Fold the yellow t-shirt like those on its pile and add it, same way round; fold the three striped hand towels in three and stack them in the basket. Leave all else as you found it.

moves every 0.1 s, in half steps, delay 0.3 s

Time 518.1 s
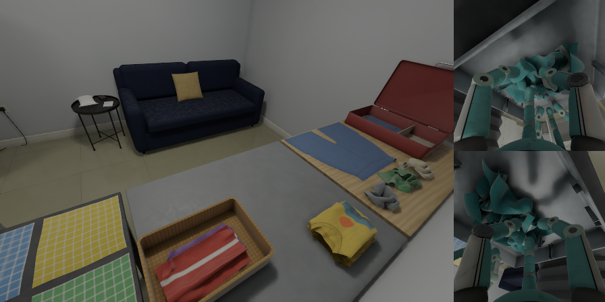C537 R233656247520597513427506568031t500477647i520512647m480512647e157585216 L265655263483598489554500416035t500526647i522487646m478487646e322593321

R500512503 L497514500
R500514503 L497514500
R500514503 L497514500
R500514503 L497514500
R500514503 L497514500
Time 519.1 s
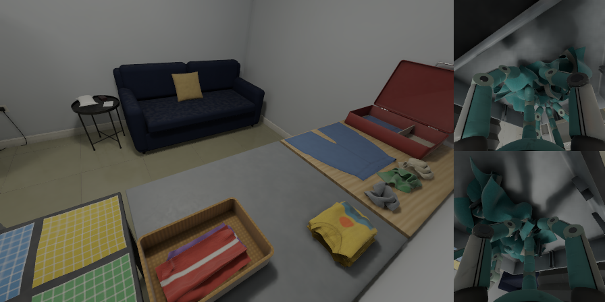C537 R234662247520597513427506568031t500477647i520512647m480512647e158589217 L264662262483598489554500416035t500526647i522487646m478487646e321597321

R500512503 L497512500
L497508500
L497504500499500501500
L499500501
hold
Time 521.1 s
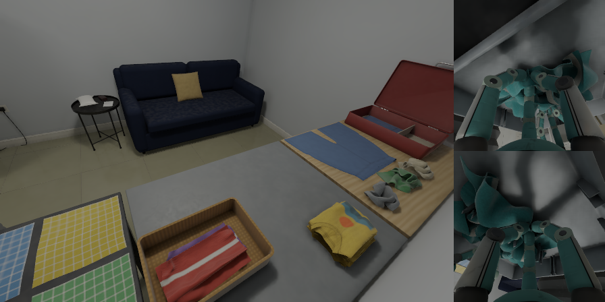C537 R235665247520597513427506568005t500491647i510506648m490506648e158591217 L264665262482598489554500416009t500510647i512493647m488493647e320599322

Rt500517490i478487485m522486485 Lt500497498i494504499m506504499
Rt500528481i466479470m535479469 Li493505499m507505499
Rt500533475i461477461m540476460 Li497503498
Rt500533476i461477462 Lt500486494i486508491m513508492
Lt500475486i472516478m527516478
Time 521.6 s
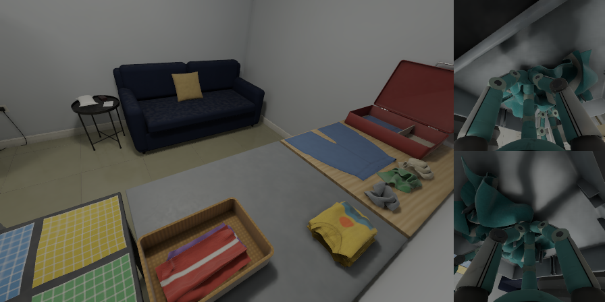C537 R235665247520597513427506568002t500493648i508505648m492505649e158591217 L264665262482598489554500416004t500508649i509494649m491493648e320599322

Lt500466476i462521463m537522463
Lt500467475i462523462m537523462
hold
Lt500468476
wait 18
R499496501 L499496501
L499494501
R499494501 L499492501
R499492501e506490500 L499492501e498492496
R499492501 L499492501e497490495
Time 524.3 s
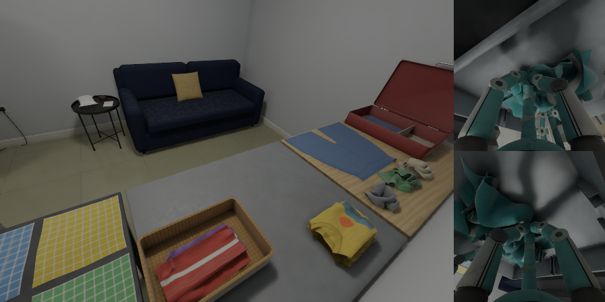C537 R235665247520597513427506568001t500494647i508504648m492505649e158591217 L264665262482598489554500416001t500506647i508494648m492493648e320599322

R499490501i462478463 L499492501e499492499
R500490503 L497490503
R500490503m540477461 L497490503
R500490503e503494500 L499488501e499492499
R499488501 L500488503
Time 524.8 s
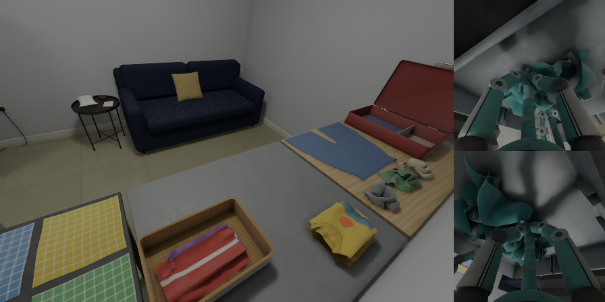C537 R235664247520597513427506568000t500494647i507504648m492505649e159589217 L264664262482598488554500416001t500506647i508494648m492493648e321598321

R499486501e501490501 L500486503e499488499
R499486501e501492501 L500486503
R499486501e501492501 L499486501
R499486501e504488501 L499486501
R497486503 L499486501
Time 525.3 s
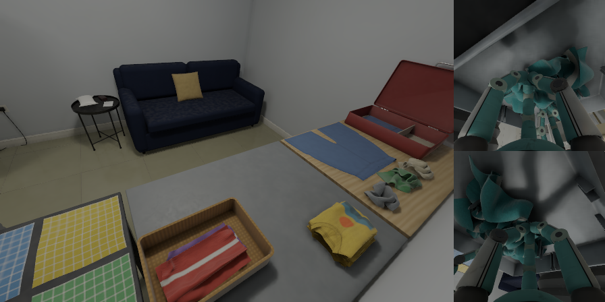C537 R235663247520597513427506568000t500494647i507504648m492505649e159588217 L264663262482598488554500416001t500506647i508494648m492493648e321596321

R499484501e503486500 L499484501e498488496
R499482501e503486500 L499482501e498486496
R499482501e501486501 L499482501e497484497
R499482501e501488501 L499482501
R499482501e501488501 L497482503
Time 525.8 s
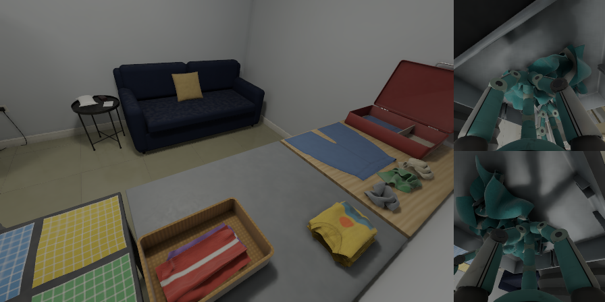C537 R235661247520597513427506568000t500494647i507504648m492505649e159585217 L264660262482598489554500416001t500506647i508494648m492493648e321594321

R499484501e503484500 L499484501
R499482501e504488501 L499482501
R499482501e503482500 L499482501
R497482503 L499482501
R497482503e503486500 L499482501e497484497
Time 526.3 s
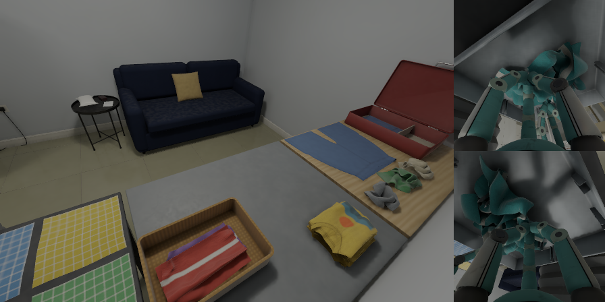C537 R235658247520597513427506568000t500494647i507504648m492505649e159583217 L264657262482598489554500416001t500506647i508494648m492493648e320591321

R497482503e504486501 L499482501
R499482501 L499480501
R499482501e503486500 L499482501e497484497
R499484501 L497484503
R499482501e503486500 L499482501e497486497
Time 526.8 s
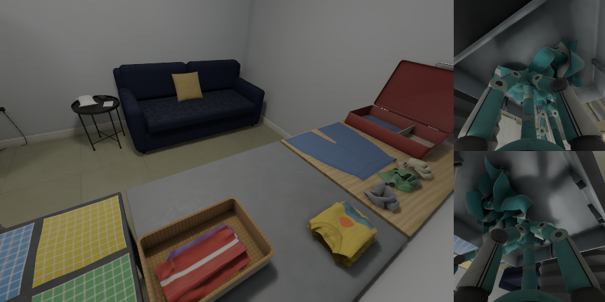C537 R235655247520597513427506568000t500494647i507504648m492505649e159579217 L264654262482598489554500416001t500506647i508494648m492493648e321588321

R499484501 L499484501e497488497
R499484501 L500484503e497488497
R499484501 L500484503e499486499
R500484503 L500486503
R499486504e503490500 L499486501e497488497
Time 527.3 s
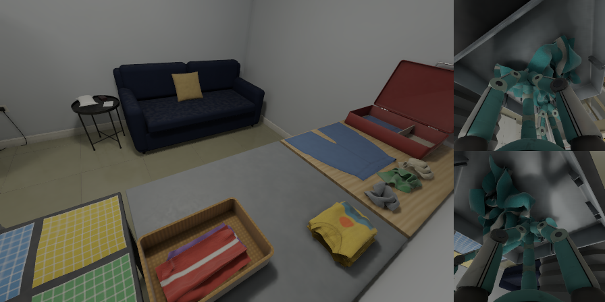C537 R235652247520597513427506568000t500494647i507504648m492504649e159577217 L264652262482598489554500416001t500506647i508494648m492493648e320585321

R500486503 L499486501
R499486501 L499486501
R499488501e501492501 L499488501e497492497
R499488501 L497488503
R499488501 L499488501
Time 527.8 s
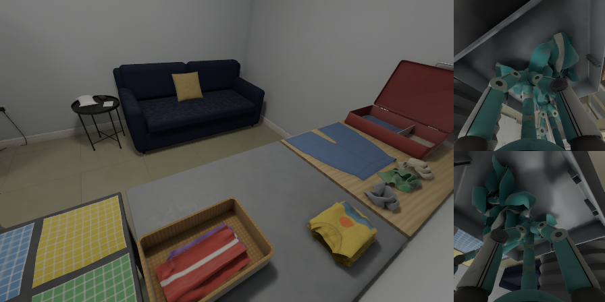C537 R235649247520597513427506568000t500494647i507504648m492504649e159574217 L264649262482598489554500416001t500506647i508494648m492493648e321583321

R499490501 L499490501
R497492503 L499492501
Re503494500 L499490501e498492496
R499492501
hold
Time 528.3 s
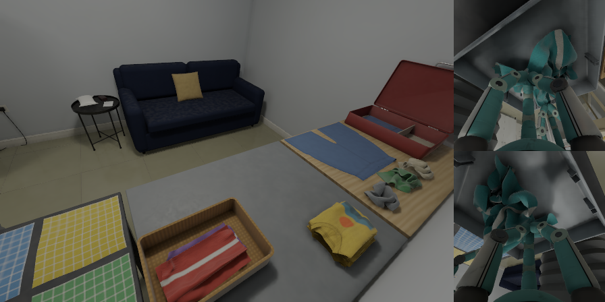C537 R235648247520597513427506568000t500494647i507504648m492504649e159573217 L264648262482598489554500416001t500506647i508494648m492493648e320581322

R499494501 L497494503
hold
hold
hold
hold
hold
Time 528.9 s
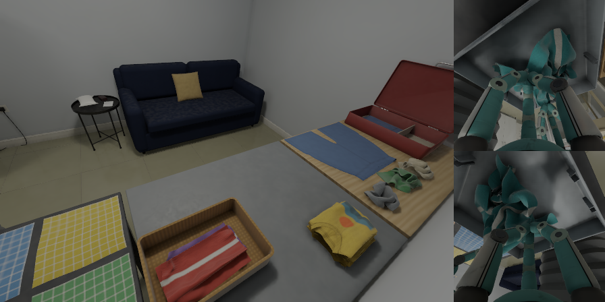C537 R235647247520597513427506568000t500494647i507504648m492504649e159571217 L264647262482598489554500416001t500506647i508494648m492493648e321580321

R499494501500502500500 L500496503
R499490501 L500492503501500499500
R500486500499502501500 L501486501
R500482500499502501500 L500482500
R500482500499502501500 L499482501
R500480500500502503500 L499480501
R500480500500502503500 L500480503501500499500
R500480500500502503500 L501480501
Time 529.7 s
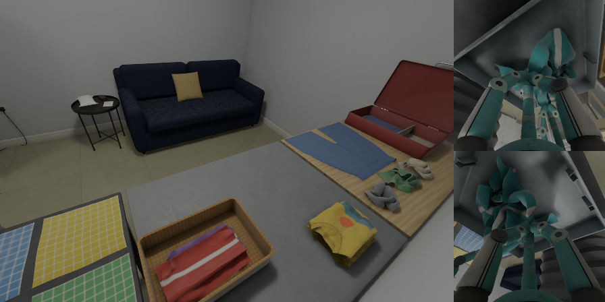C537 R235645247520597513427506569000t500494647i507504648m492504649e159570217 L264645262483598489554500416001t500506647i508494648m492493648e321579321

R501482501499504501500 L501482501
R501482501 L499482501
R500482500499502501500 L499482501500500497500
R500480500499502501500 L499480501
R500480500 L500480500
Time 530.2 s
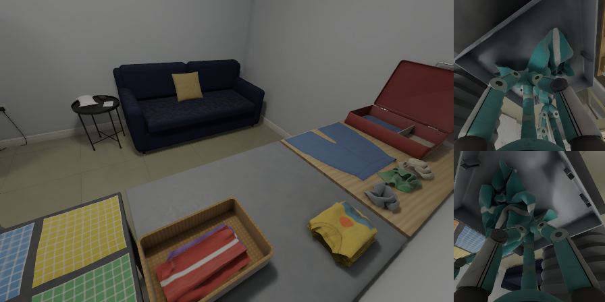C537 R235642247519597512428505570000t500494647i507504648m492504649e159568217 L265642262483598490554500416001t500506647i508494648m492493648e321577320

R500480500499502501500 L501482501501500499500
R500482500500502503500 L501482501
R500482500500504503500 L500482503
R500482500 L499480501
R500480500 L499480501501500499500
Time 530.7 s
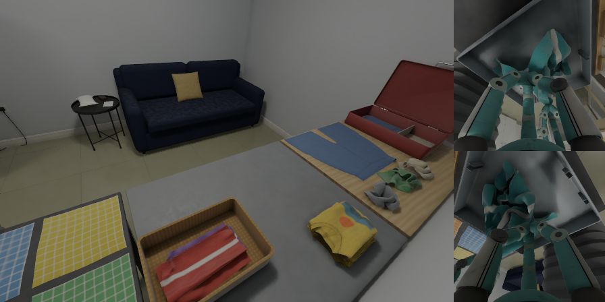C537 R235639246518598511429505571000t500494647i507504648m492504649e160566216 L265639262484598490554500416001t500506647i508494648m492493648e321575320

R500480500499502501500 L500480500
R500480500499502501500 L500482500
R500482500 L500482500
R500482500499504501500 L500482503
R500482500 L500480503500500497500
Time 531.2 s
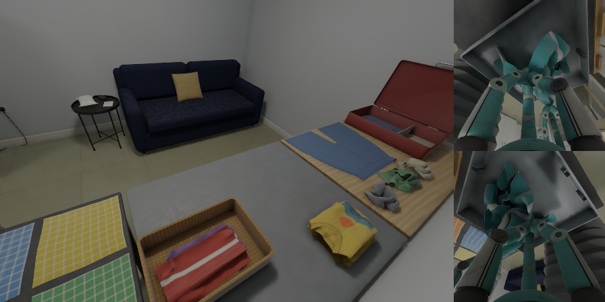C537 R235636246517598511431504572000t500494647i507504648m492504649e160564216 L265636262485598491554500416001t500506647i508494648m492493648e321572319

R500480500 L500480503
R500480500500502503500 L500480500
R500480500500502503500 L499482501501500499500
R499482499 L499482501
R499482499499502501500 L500482503
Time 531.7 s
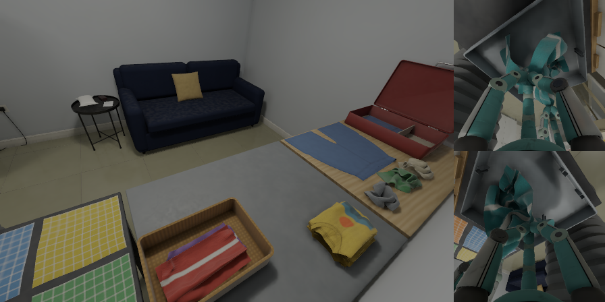C537 R236633246516598510432504573000t500494647i507504648m492504649e161562216 L265633262486599491554500416001t500506647i508494648m492493648e321570319

R499482499499504501500 L501482501501500499500
R500480500 L500480500
R500480500 L500480500
R500482500499502501500 L499482501
R500482500 L500482503501500499500
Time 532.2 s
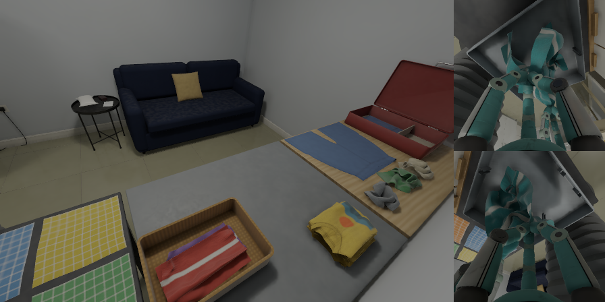C537 R236630245515598510433503574000t500494647i507504648m492504649e162559216 L265630262486599492554500416001t500506647i508494648m492493648e321568318

R500482500500502503500 L500482503
R500480500500502503500 L501480501
R500480500500504503500 L500480500
R500480500 L499482501501500499500
R500480500 L499482501
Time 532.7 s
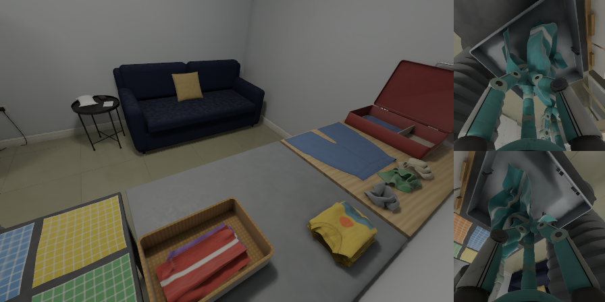C537 R236627245514599509434503575000t500494647i507504648m492504649e162557216 L266627262487599492554500416001t500506647i508494648m492493648e321566318

R500480500499502501500 L500482503500500497500
R500480497497502500500 L501482501
R500480497 L503480500
R499500501500500500500 L499500501500500500500
hold
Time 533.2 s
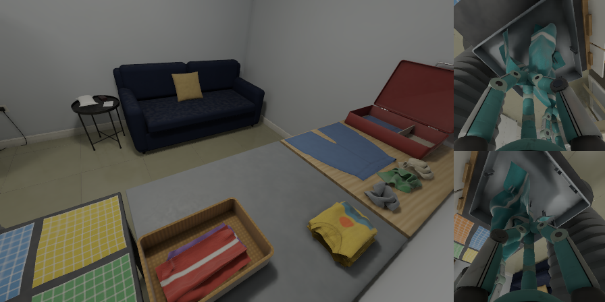C537 R236624244513599509435502576000t500494647i507504648m492504649e163555216 L266624262488599493554501416001t500506647i508494648m492493648e321563317

hold
hold
hold
hold
hold
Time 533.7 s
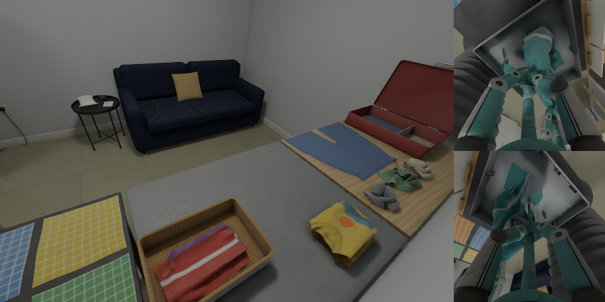C537 R236624244513599508436502576000t500494647i507504648m492504648e163555216 L266623262488599493554500416001t500506647i508494648m492493648e321563317

hold
hold
hold
hold
hold
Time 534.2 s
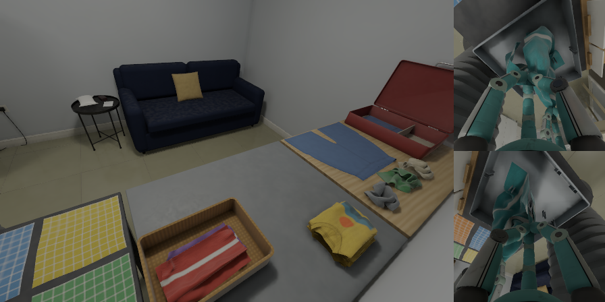C537 R236624244513599509436502576000t500494647i507504648m492504648e163555216 L266624262488599493554500416001t500506647i508494648m492493648e321563317

hold
hold
hold
hold
hold
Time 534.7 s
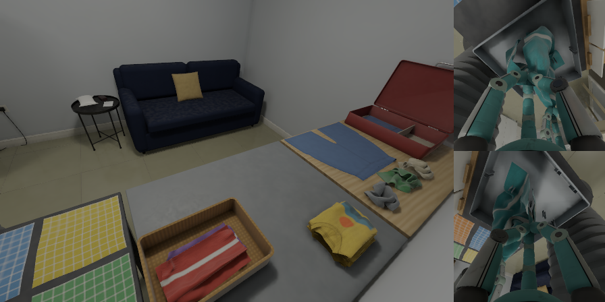C537 R236624244513599509436502576000t500494647i507504648m492504648e163555216 L266624262488599493554500416001t500506647i508494648m492493648e321563317

hold
hold
hold
hold
hold
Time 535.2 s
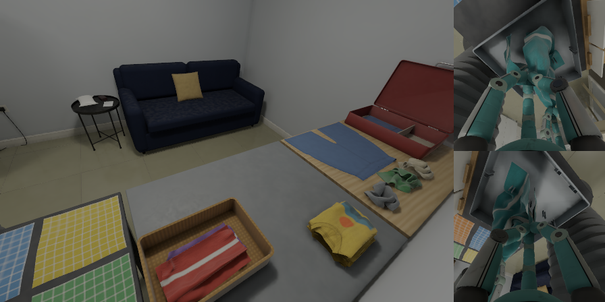C537 R236624244513599509436502576000t500494647i507504648m492504648e163555216 L266624262488599493554500416001t500506647i508494648m492493648e321563317

hold
hold
hold
hold
hold
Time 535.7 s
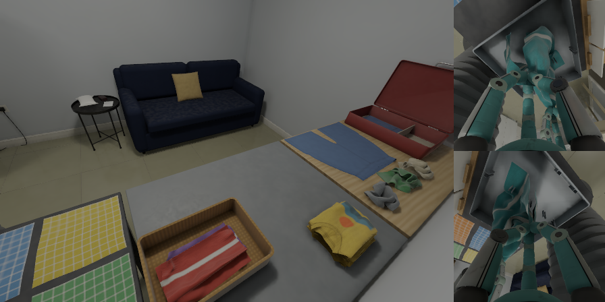C537 R236624244513599509436502576000t500494647i507504648m492504648e163555216 L266624262488599493554500416001t500506647i508494648m492493648e321563317

hold
hold
hold
hold
hold
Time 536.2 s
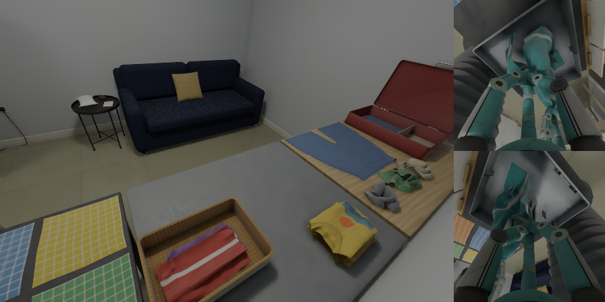C537 R236624244513599509436502576000t500494647i507504648m492504648e163555216 L266624262488599493554500416001t500506647i508494648m492493648e321563317

hold
hold
hold
hold
hold
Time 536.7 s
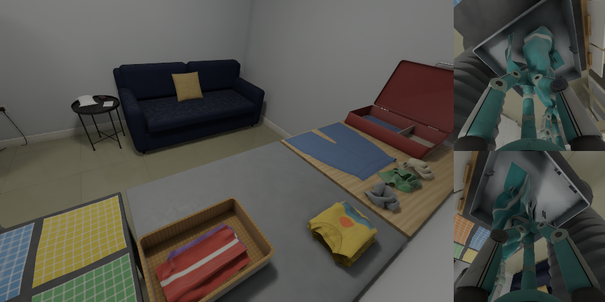C537 R236624244513599509436502576000t500494647i507504648m492504648e163555216 L266624262488599493554500416001t500506647i508494648m492493648e321563317

hold
hold
hold
hold
hold
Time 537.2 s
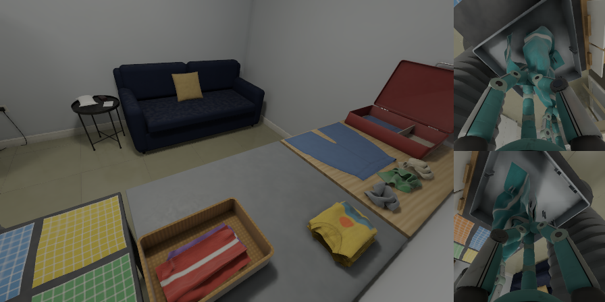C537 R236624244513599509436502576000t500494647i507504648m492504648e163555216 L266624262488599493554500416001t500506647i508494648m492493648e321563317

hold
hold
hold
hold
R500496500 L500496500
